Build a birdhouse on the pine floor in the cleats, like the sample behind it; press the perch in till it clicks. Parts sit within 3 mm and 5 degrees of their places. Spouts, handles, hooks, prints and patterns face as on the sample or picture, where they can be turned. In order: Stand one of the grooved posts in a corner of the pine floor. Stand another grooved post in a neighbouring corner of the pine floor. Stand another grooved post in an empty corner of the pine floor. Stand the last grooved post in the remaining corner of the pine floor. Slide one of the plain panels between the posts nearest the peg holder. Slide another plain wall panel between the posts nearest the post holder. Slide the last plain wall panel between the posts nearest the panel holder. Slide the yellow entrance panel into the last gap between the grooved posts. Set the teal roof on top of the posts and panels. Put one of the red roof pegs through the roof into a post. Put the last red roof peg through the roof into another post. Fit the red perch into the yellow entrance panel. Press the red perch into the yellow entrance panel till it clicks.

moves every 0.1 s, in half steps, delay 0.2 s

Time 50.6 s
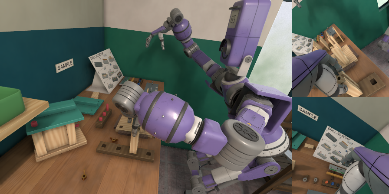C527 R519537514500600500408500539096t515488623i521606624m504606625r487607622e589538536 L499596367499600500486500401023t515471624i523432625m506433625r490460559e560561319

L498462507r500499498
L497460519
L494472543e481482518
L489490565499498498500e474486527
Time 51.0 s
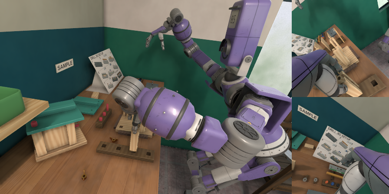C527 R519537514500600500408500539096t515488623i521606624m504606625r487607622e589538536 L499590368499600500486500401023t515471624i523432625m506433625r490458556e558558320

L477502582e461494543
L466506587502500499500e453498555
L454508589e449496567
L449510583e449496576
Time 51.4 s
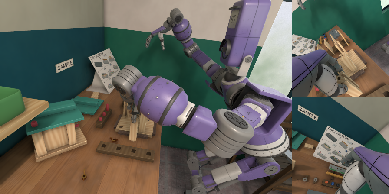C527 R519537514500600500408500539096t515488623i521606624m504606625r487607622e589539536 L495588382500600500487500401023t515471624i523432625m506433625r490458556e551556329

L446510582e451498584
L450510576e458498583
L463508558e474496564
L477504535e481498544
